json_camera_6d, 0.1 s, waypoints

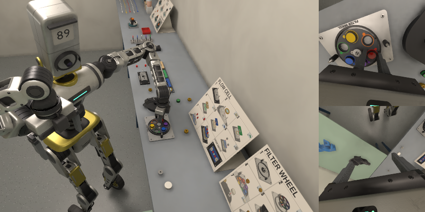R -281 100 643, -3 73 68, 55 -56 62, 110. L 12 80 1311, -4 73 68, 32 -64 70, 30. Base. Camera 1833, 3 -73 -68
{"right": {"position": [-0.281, 0.100, 0.643], "rotation": [-0.836, -0.393, 0.382, 0.547, -0.559, 0.623], "gripper": 0.110}, "left": {"position": [0.012, 0.080, 1.311], "rotation": [-0.947, -0.243, 0.211, 0.319, -0.639, 0.699], "gripper": 0.030}, "base": [0.000, 0.000, 0.000]}

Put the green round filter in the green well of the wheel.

{"right": {"position": [-0.281, 0.100, 0.643], "rotation": [-0.836, -0.393, 0.382, 0.547, -0.559, 0.623], "gripper": 0.110}, "left": {"position": [0.012, 0.074, 1.307], "rotation": [-0.947, -0.243, 0.211, 0.320, -0.640, 0.699], "gripper": 0.040}, "base": [0.000, 0.000, 0.000]}
